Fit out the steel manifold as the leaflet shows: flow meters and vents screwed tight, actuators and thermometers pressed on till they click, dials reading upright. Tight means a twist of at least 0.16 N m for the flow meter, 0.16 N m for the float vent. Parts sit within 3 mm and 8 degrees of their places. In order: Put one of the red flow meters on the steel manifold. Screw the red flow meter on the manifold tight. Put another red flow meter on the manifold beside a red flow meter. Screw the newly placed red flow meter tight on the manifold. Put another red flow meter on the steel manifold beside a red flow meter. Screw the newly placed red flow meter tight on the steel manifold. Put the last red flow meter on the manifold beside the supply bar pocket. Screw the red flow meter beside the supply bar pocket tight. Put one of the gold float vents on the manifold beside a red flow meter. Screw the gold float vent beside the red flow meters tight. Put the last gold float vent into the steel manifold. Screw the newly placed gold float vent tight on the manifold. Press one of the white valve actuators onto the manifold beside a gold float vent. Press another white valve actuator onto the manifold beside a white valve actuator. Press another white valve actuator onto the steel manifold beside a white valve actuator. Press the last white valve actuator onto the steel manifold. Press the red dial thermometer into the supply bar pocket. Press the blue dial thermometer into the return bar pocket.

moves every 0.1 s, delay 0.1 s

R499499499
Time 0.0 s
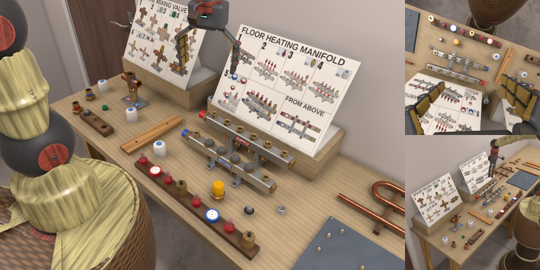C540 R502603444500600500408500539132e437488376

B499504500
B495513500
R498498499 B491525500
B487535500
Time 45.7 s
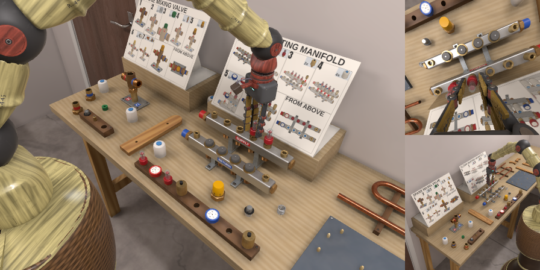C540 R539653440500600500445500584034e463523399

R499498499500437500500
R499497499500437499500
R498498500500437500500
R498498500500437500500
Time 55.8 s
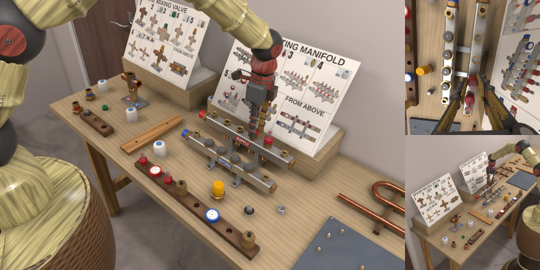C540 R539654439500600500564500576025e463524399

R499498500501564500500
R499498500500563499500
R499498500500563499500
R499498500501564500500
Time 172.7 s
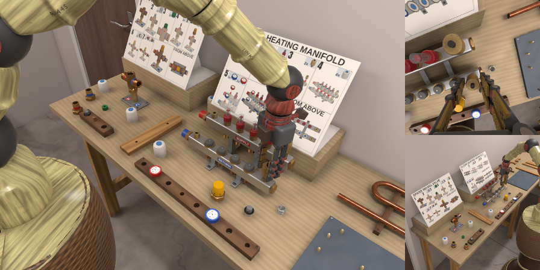C540 R544661403499600500548500412040e466524382

hold
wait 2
R499498499500476499500
R499498499500451499500
R498498499500437500500
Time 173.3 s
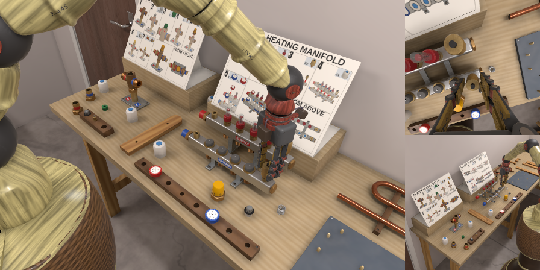C540 R544661403500600500557500418040e466524382

R498498500500436500500
R499498500500436500500
R499498500500437500500
R499498499500437500500
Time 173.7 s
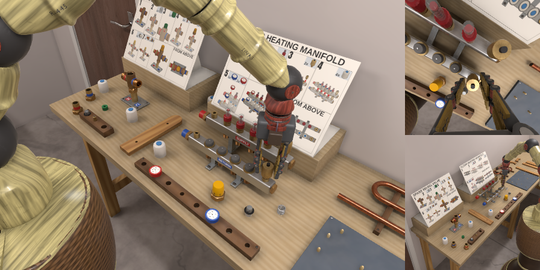C540 R544661404500600500600500492040e466523382

R499498499500437500500
R499498499500436500500
R498498499500440500460
R498498499500459500500
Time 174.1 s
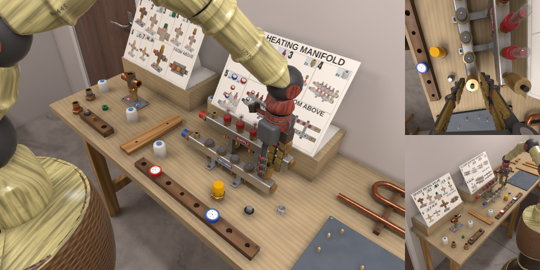C540 R544661404500600500570500572040e466524382

R498498499500480500500
R499498500500494500500
R499498500500501500500
R499498500500519500500
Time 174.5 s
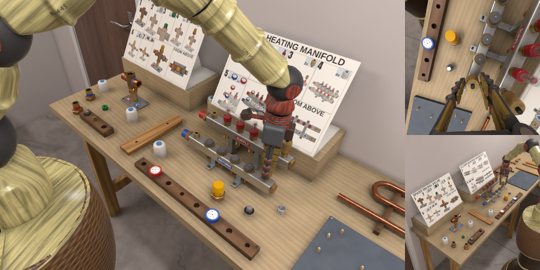C540 R544661404500600500537500593033e466524382

R499498499500538499500
R499498499500548499500
R499498499500550500500
R499498499501550500500
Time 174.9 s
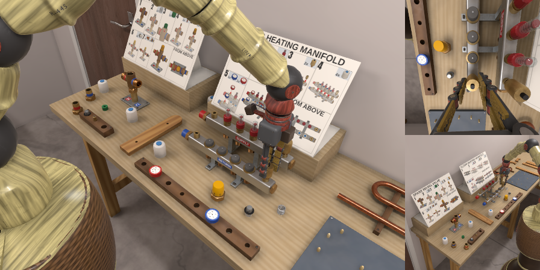C540 R544661404500600500572500569031e466523382

R499498499501550500500
R499498499500550500500
R498498499500548500500
R498498499500542500500
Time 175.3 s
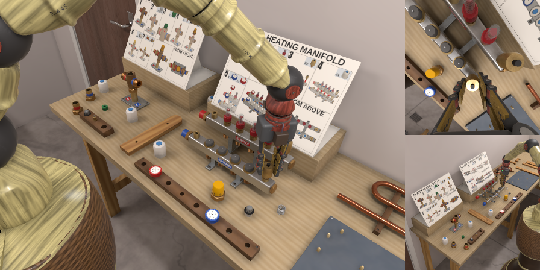C540 R544661404500600500600500507031e466524381

R498498499500534500500
R498498499500520500500
R498498499500509500500
hold
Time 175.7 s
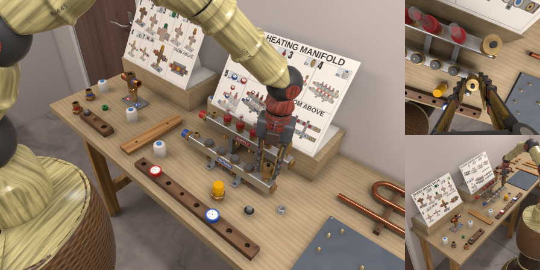C540 R544661403500600500592500462032e466523381

hold
R499498500500501500510
R499498500500501500509
hold
hold
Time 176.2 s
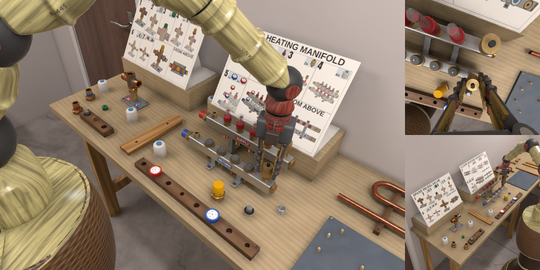C540 R544661403500600500592500461031e466523381

hold
hold
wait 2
R498490499
R497480500500500500518
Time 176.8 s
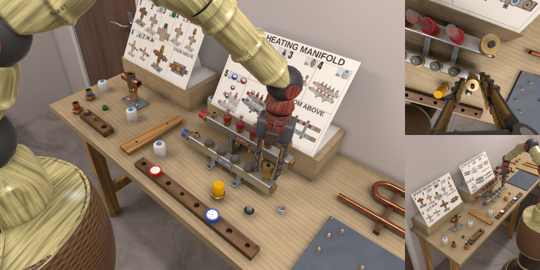C540 R544661404500600500592500460040e466523382

R494466502500498500500
R486460506500493500500
R470463515500482500500
R452475524500470500500
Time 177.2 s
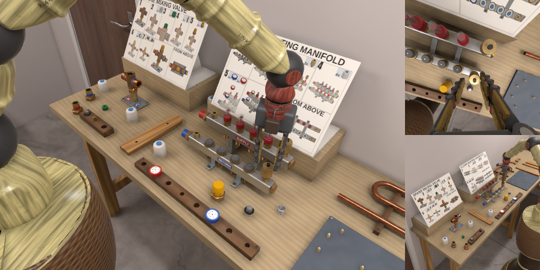C540 R542650405500600500593500464041e460517381

R442487530500463500500
R440493532500460500500
R439498532499459501500
R439499532499458501500
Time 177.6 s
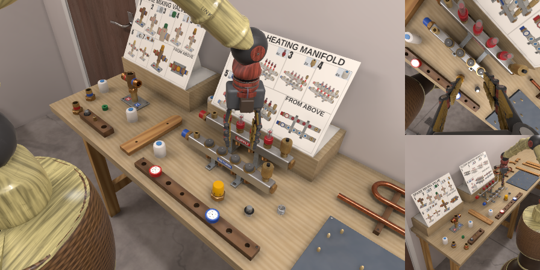C540 R522643416501600500600499509058e445508384

R440500531500458501500
R439502531500458501500
R439504531500459501500
R439508532500459501500
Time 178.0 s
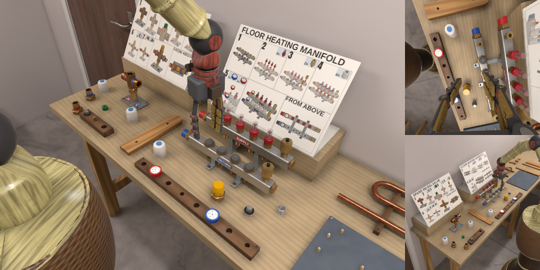C540 R498644429501600500578499563058e432503387

R441513531501458502500
R442518530501458502500
R447527528500459501500e494507524
R454535525500459501500e499513529
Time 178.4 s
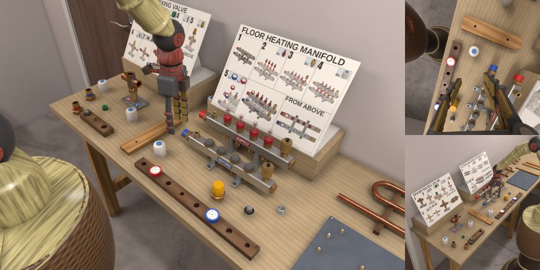C540 R475649442501600500531500595058e423502392

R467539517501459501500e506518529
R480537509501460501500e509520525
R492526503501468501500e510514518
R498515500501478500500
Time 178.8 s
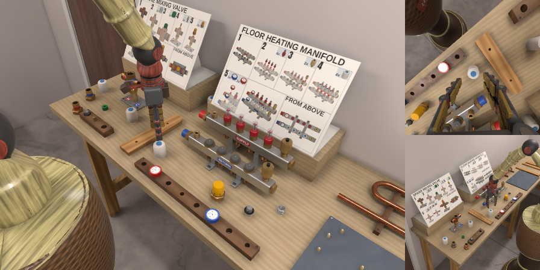C540 R460663449500600499475501597058e423507402

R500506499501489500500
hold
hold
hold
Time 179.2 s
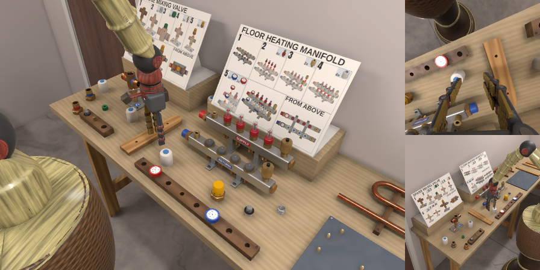C540 R460668450500600500456500590058e425509405

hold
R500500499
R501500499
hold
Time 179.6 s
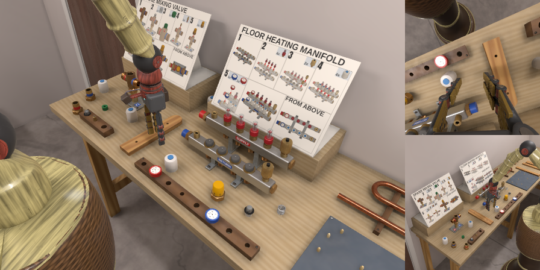C540 R460668450500600500456500590058e425510405

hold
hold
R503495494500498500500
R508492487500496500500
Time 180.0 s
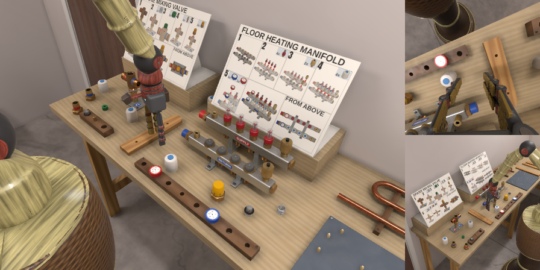C540 R460668450500600500456500590058e425510405

R516493475500489500500
R522496465500482500500
R523500464500477500500
R520503470500477500500
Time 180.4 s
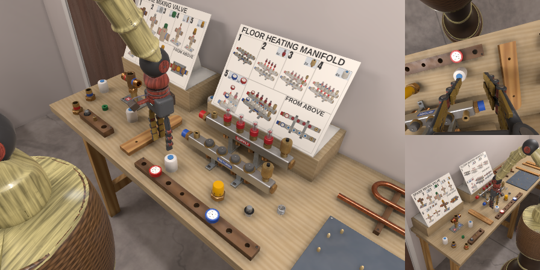C540 R467666439500600500440500580058e427508400

R513505481500481499500
R506505490499486499500
R501502497
R499500499
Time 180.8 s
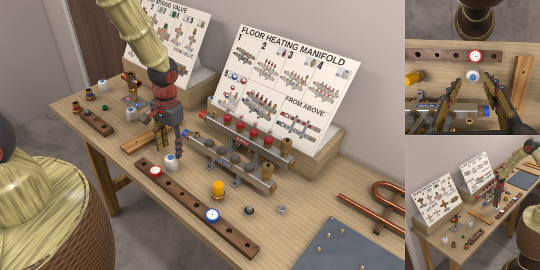C540 R472668432500600500422499563058e431509396

hold
R499499499500500500500
hold
hold
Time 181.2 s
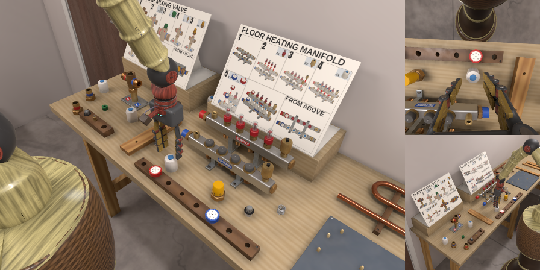C540 R472669432500600500422500563058e432509397

hold
R498506499
R498514499
R498522499
R499523500
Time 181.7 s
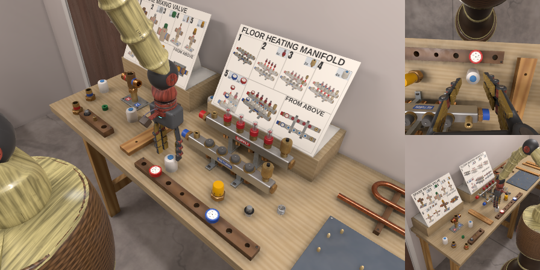C540 R472672432500600500422500563058e433511398

R498519499
R500511500501500499460
R499504499501500499460
R499501499500500500460
